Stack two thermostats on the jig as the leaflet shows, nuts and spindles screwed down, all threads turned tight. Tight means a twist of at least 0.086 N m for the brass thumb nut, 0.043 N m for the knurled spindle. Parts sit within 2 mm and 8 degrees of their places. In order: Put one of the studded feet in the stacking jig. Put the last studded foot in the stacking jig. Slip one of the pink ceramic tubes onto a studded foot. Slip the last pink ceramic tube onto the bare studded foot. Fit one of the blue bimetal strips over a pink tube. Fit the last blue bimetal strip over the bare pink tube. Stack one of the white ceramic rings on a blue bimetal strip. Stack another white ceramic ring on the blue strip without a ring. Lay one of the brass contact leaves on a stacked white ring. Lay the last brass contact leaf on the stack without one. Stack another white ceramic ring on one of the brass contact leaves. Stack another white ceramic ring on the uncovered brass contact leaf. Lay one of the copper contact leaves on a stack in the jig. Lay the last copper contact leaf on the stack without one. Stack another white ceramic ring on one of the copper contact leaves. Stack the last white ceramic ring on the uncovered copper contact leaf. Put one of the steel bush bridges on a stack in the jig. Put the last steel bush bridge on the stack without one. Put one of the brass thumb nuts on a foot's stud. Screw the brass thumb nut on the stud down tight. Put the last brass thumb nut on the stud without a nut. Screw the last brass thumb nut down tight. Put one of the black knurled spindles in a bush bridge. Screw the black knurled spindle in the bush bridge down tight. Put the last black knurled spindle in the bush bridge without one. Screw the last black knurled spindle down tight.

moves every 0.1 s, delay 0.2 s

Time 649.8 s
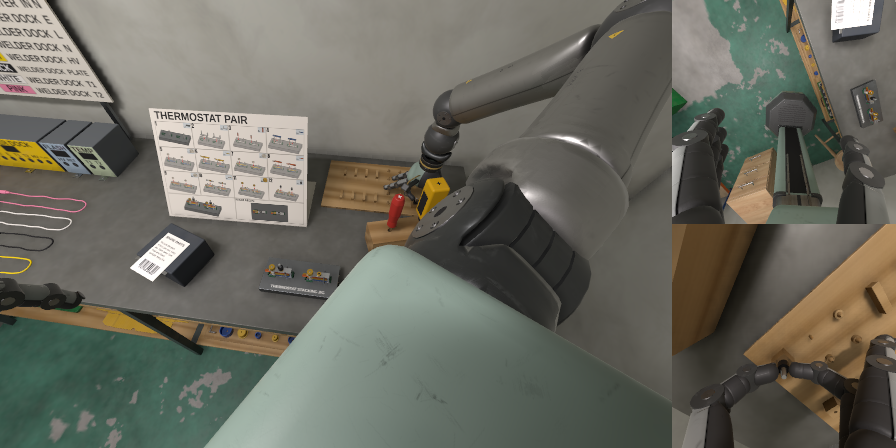C552 R560653390498600503430496571008t500486629i523598633m500512631r477603629e590528341 L415570264501600499561500579126t500576645i523426647m500426647r477426647e400487190 E448552

Rt500502497i500501500m500495496r500494505
Rt500504498i500498501m500495497r500494505
Ri500497502r500494505
Ri500495504r500494505
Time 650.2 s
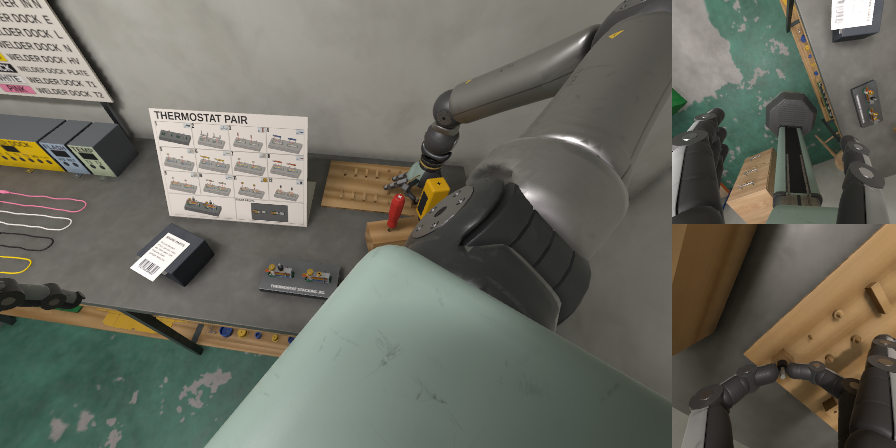C552 R560653390498600503430496571007t500485628i523597634m500510630r477599632e590528341 L415570264501600499561500579126t500576645i523426647m500426647r477426647e400487190 E448552

Ri500493504m500494498r500494504
Ri500493504m500494497
R501498499i500495503r500496502
R501495498i500493504r500493504
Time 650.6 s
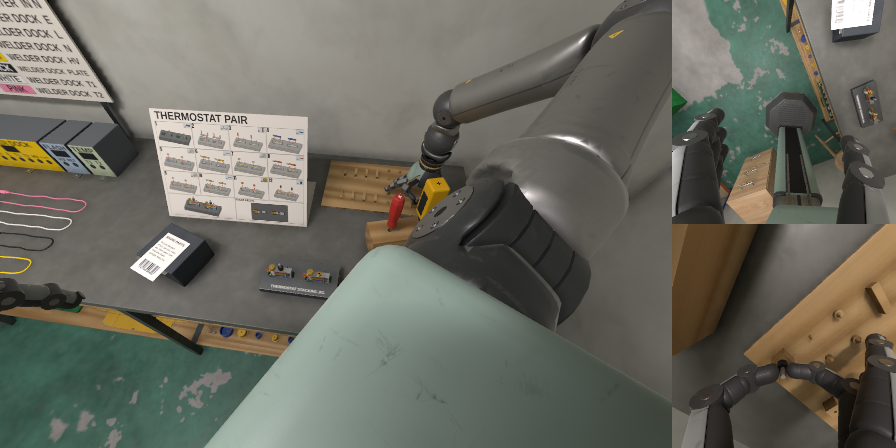C552 R560653390498600503430496571007t500486629i523590639m500510630r477592638e590528341 L415570264501600499561500579126t500576645i523426647m500426647r477426647e400487190 E448552

R500486498
R500475499i500493503r500493504
R497463499500496500500i500495502r500494503
R491454498500491500500
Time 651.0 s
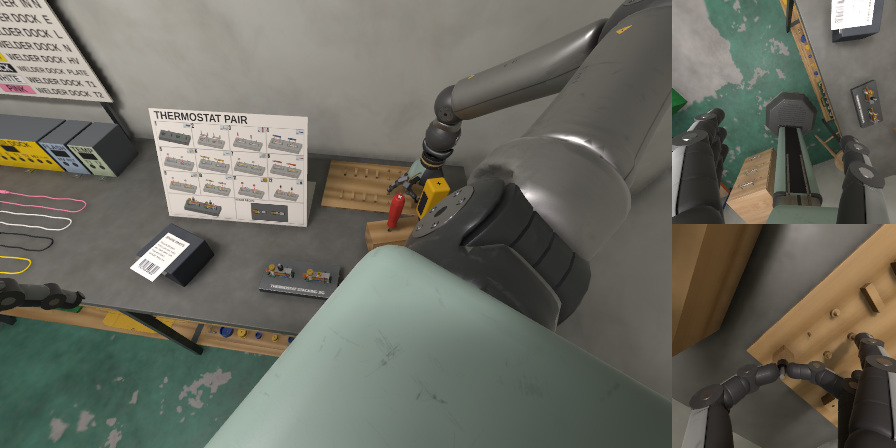C552 R560649389498600503430497571007t500486629i523583643m500510630r477585642e590527340 L415570264501600499561500579126t500576645i523426647m500426647r477426647e400487190 E448552

R479452497500481500500t500504498i500498501r500496502
R465458495500467500500
R455468493500457499500
R451481491500452499500
